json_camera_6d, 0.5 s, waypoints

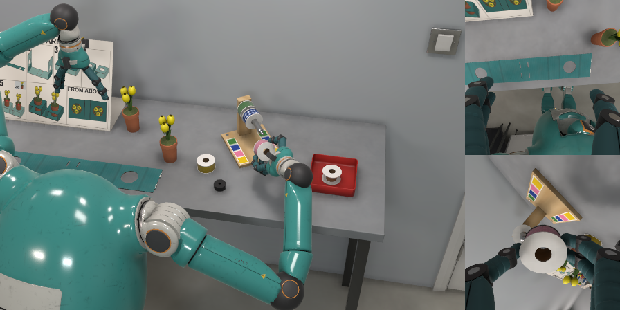R 98 -13 1752, -32 -30 90, -55 83 8, 49, tips 0 -33 145, 12 33 146, -12 33 146. L -435 -184 1704, 2 75 66, 95 20 -25, 126, tips 0 75 145, 12 -74 147, -12 -74 147. Base. Camera 1272, -2 -75 -66
{"right": {"position": [0.098, -0.013, 1.752], "rotation": [0.771, 0.472, 0.428, -0.551, 0.831, 0.077], "gripper": 0.049, "thumb": [0.000, -0.033, 0.145], "index": [0.012, 0.033, 0.146], "middle": [-0.012, 0.033, 0.146]}, "left": {"position": [-0.435, -0.184, 1.704], "rotation": [0.321, -0.634, 0.704, 0.947, 0.197, -0.255], "gripper": 0.126, "thumb": [0.000, 0.075, 0.145], "index": [0.012, -0.074, 0.147], "middle": [-0.012, -0.074, 0.147]}, "base": [0.000, 0.000, 0.000]}

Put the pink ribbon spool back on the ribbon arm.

{"right": {"position": [0.103, -0.038, 1.770], "rotation": [0.690, 0.374, 0.620, -0.631, 0.729, 0.263], "gripper": 0.035, "thumb": [0.000, -0.018, 0.142], "index": [0.012, 0.021, 0.144], "middle": [-0.012, 0.021, 0.144]}, "left": {"position": [-0.435, -0.184, 1.705], "rotation": [0.321, -0.634, 0.704, 0.947, 0.197, -0.255], "gripper": 0.126, "thumb": [0.000, 0.075, 0.145], "index": [0.012, -0.074, 0.147], "middle": [-0.012, -0.074, 0.147]}, "base": [0.000, 0.000, 0.000]}
